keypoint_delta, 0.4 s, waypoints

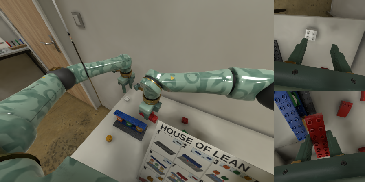R 58 411 239, 1 100 0, 57 0 82, 31. L -64 449 460, 1 100 1, 63 -1 78, 52. Base. Camera 1302, 0 71 70, 100 0 0

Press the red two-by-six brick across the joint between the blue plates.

R421497499508499506490499494 L500500500 B500500500
